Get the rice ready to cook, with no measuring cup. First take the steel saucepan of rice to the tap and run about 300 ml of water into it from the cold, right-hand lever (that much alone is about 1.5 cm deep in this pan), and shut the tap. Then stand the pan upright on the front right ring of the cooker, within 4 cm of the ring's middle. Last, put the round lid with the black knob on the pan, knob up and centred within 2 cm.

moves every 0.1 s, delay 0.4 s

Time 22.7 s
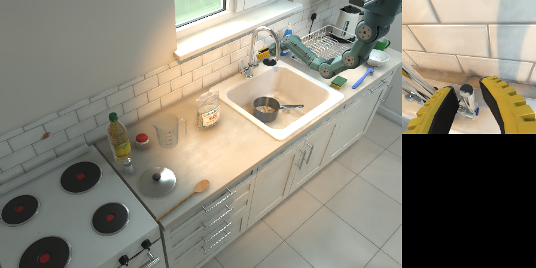C544 R588768704425557534541500591031e666736617

hold
hold
hold
hold
hold
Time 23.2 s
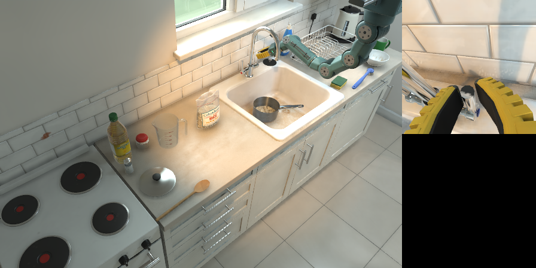C544 R588768704425558533541500591012e666736617

hold
R501501499504500503500
R503501497508500505500
R505501495511500508500
R506502493513500510500
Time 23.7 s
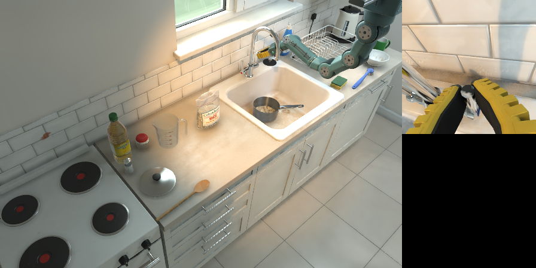C544 R588768704425558533541501591009e666736618

R506503493514501510500
R506503493513501510500
R506504493513500510500
R506505493513500509500
R505505494511501508500
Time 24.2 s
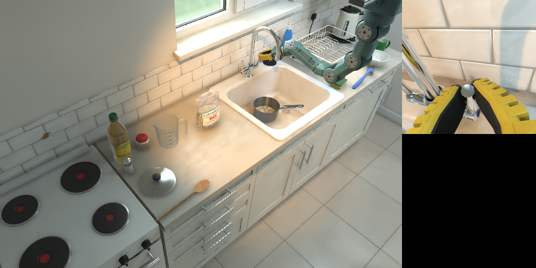C544 R590768701418538542542490590010e673741609

R504504496509501506500
hold
hold
hold
R500501501502501500500
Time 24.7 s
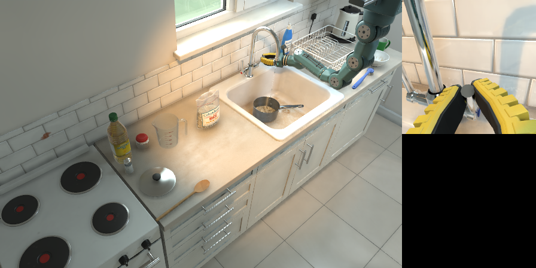C544 R593770698413516547544481588009e678744604

hold
hold
hold
hold
hold
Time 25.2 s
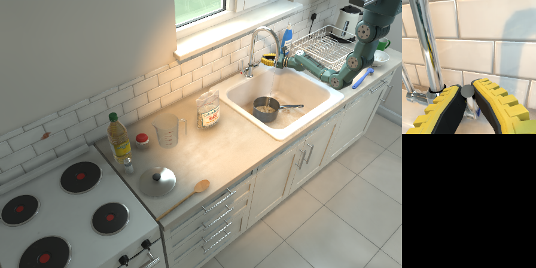C544 R594770697413513548545479587009e678744604

hold
hold
hold
hold
hold
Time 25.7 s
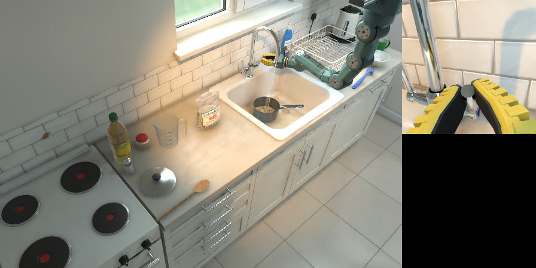C544 R594770697413513548545479587009e678744604

hold
hold
hold
hold
hold
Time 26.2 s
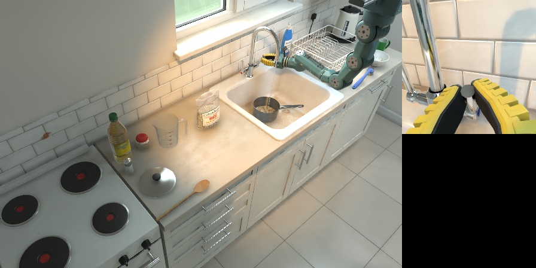C544 R594770697413513548545479587009e678744604

hold
hold
hold
hold
hold
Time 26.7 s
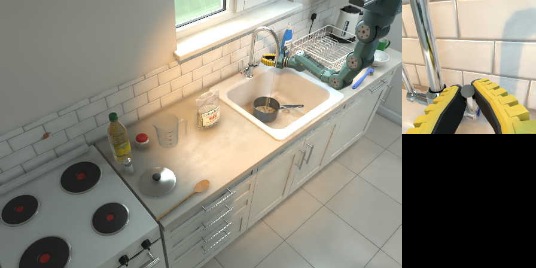C544 R594770697413513548545479587009e678744604

hold
hold
hold
hold
hold
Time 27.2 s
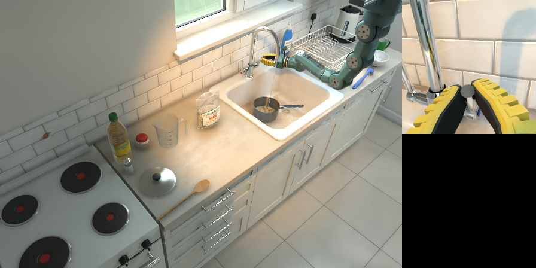C544 R594770697413513548545479587009e678744604

hold
hold
hold
hold
hold
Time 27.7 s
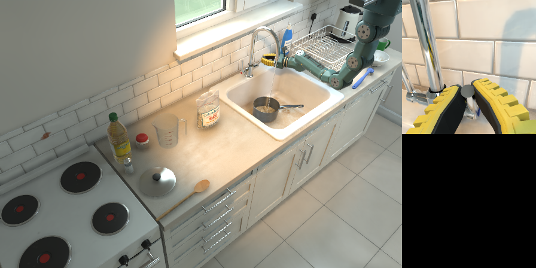C544 R594770697413513548545479587009e678744604

hold
hold
hold
hold
hold
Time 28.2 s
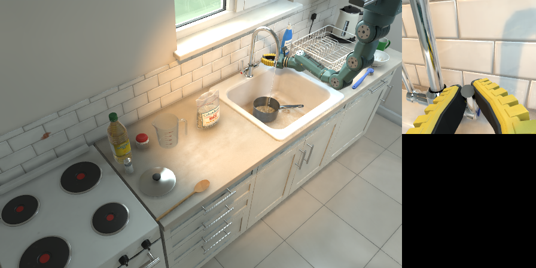C544 R594770697413513548545479587009e678744604

hold
hold
hold
hold
hold
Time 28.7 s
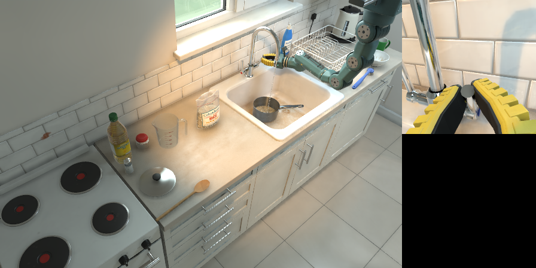C544 R594770697413513548545479587009e678744604

hold
hold
hold
hold
hold
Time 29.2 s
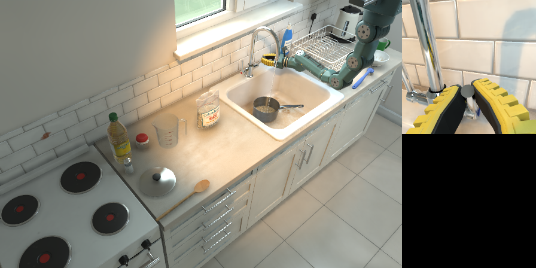C544 R594770697413513548545479587009e678744604

hold
hold
hold
hold
hold
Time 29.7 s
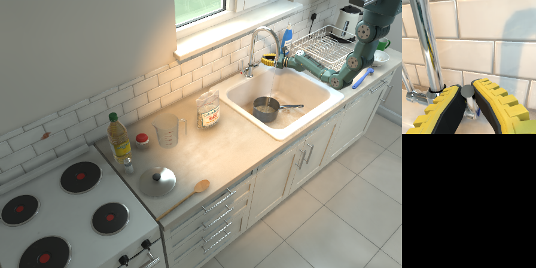C544 R594770697413513548545479587009e678744604

hold
hold
hold
hold
hold
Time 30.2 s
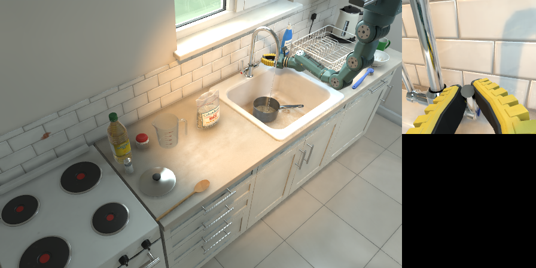C544 R594770697413513548545479587009e678744604

hold
hold
hold
hold
hold
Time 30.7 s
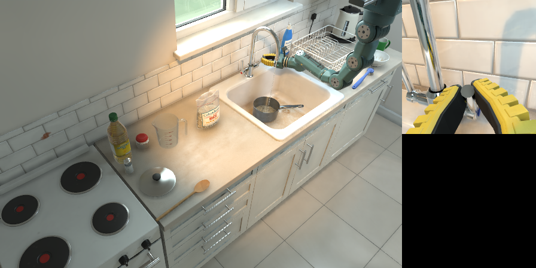C544 R594770697413513548545479587009e678744604

hold
hold
hold
hold
hold
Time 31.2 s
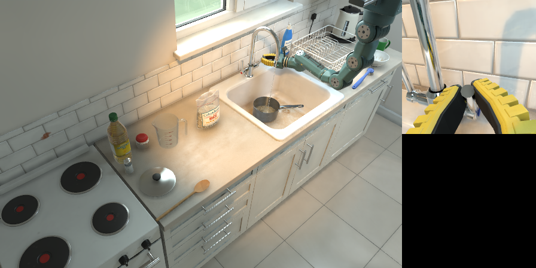C544 R594770697413513548545479587009e678744604

hold
hold
hold
hold
hold
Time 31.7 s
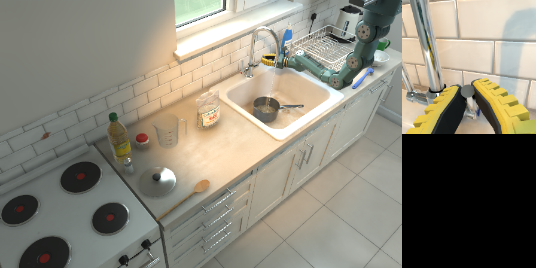C544 R594770697413513548545479587009e678744604

hold
hold
hold
hold
R499501502501500499500
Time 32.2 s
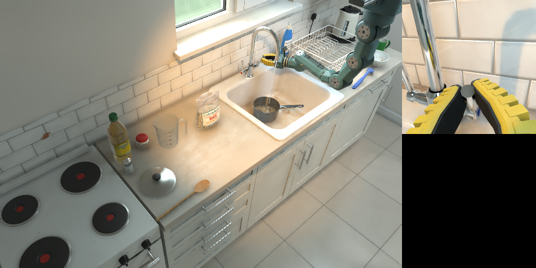C544 R594770697413513548545479587009e678744604

R498500503498500496500
R496498505494501493500
R493497508491501491500
R492496510489500490500
R491497511488500489500
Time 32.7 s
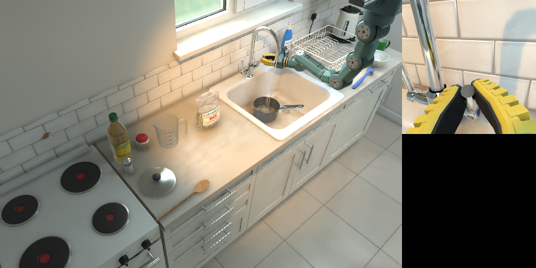C544 R594770697413516547544480588009e678744604

R491498511487501489500
R491499511488501489500
R492499511488500490500
R493500509490500491500
R494500508493501493500
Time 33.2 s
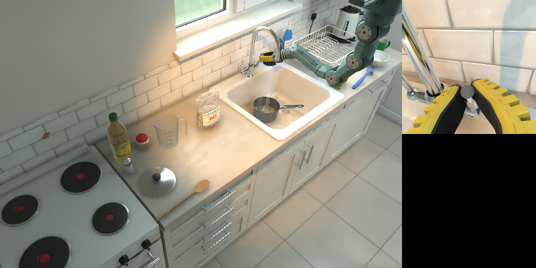C544 R591769701418540541541491591009e674741608

R496501505497501496500
hold
hold
R498500503501500500500
hold
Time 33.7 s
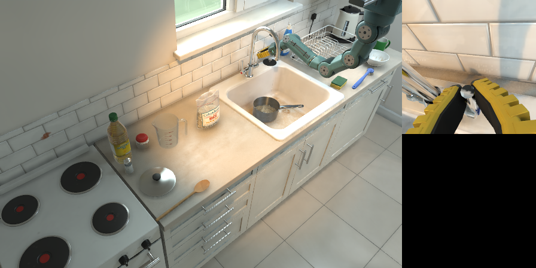C544 R588768704427561531541503591009e665735619

hold
hold
hold
hold
hold
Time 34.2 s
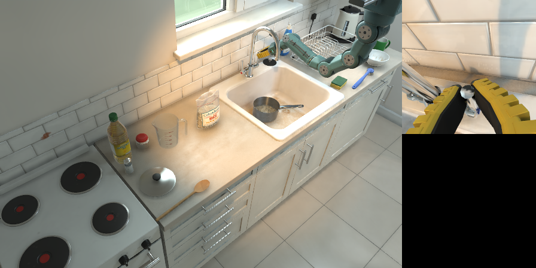C544 R588768704427561531541503591009e665735619

hold
hold
hold
hold
hold
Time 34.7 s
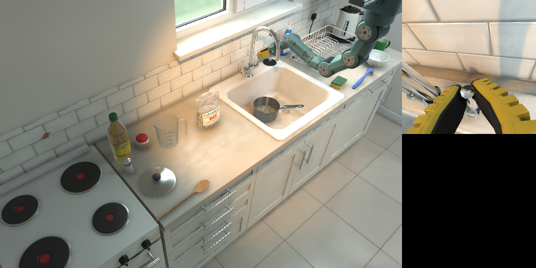C544 R588768704427561531541503591009e665735619

hold
hold
hold
hold
hold
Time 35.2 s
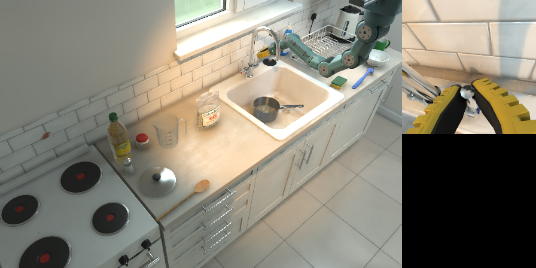C544 R588768704427561531541503591009e665735619

hold
hold
hold
hold
hold
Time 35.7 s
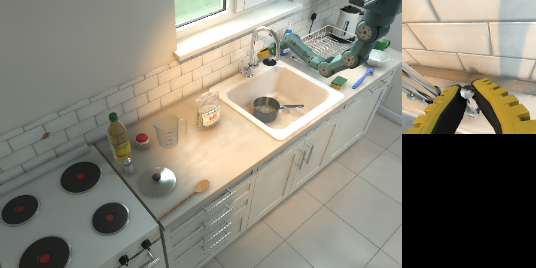C544 R588768704427561531541503591009e665735619

hold
hold
R500501500506500504500
R502501497511500508500
R505501494514500510500
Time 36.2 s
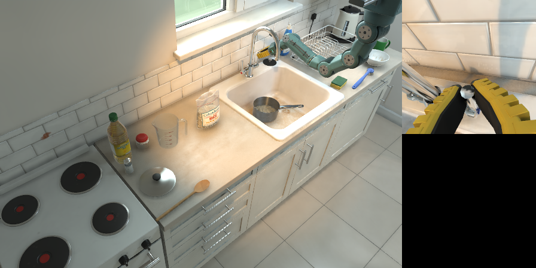C544 R588768704427561531541503591009e665735619

R506502493514500511500
R506503493514501511500
R506503493513501510500
R506504493513500510500
R505504493513500509500
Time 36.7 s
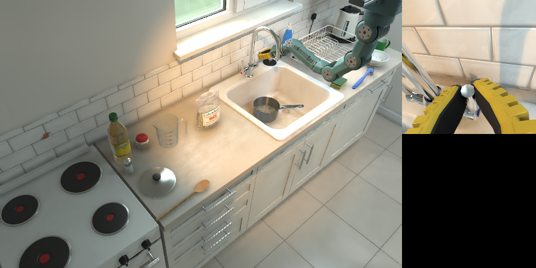C544 R589768702420546539541494591010e669739613

R505504495512501508500
R503504496509501506500
R501503499505501503500
hold
R500501501
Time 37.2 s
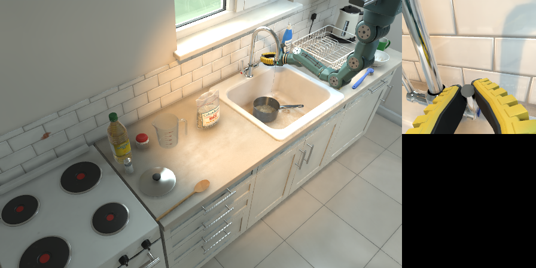C544 R593770698413517547544481588010e678744604

hold
hold
hold
hold
hold
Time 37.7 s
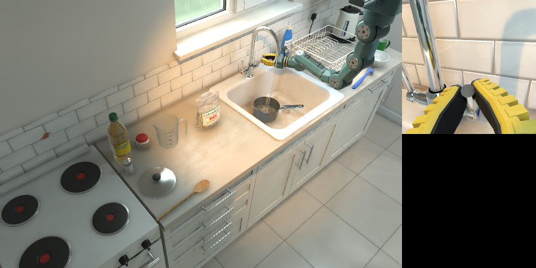C544 R593770697413513547544479587009e678744604

hold
hold
hold
hold
hold
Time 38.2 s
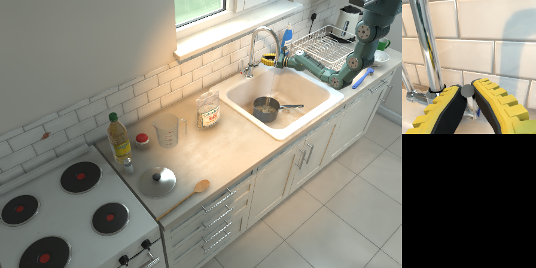C544 R593770697413513547544480587009e678744604

hold
hold
hold
hold
hold
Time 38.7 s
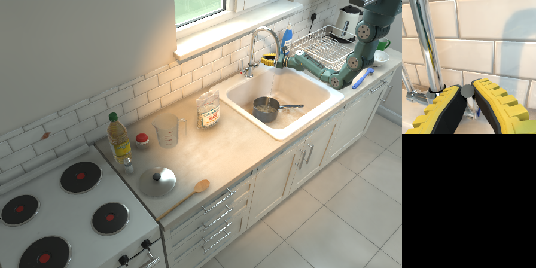C544 R593770697413513547544480587009e678744604

hold
hold
hold
hold
hold
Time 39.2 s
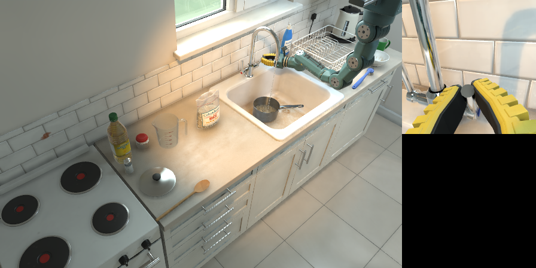C544 R593770697413513547544480587009e678744604

hold
hold
hold
hold
hold
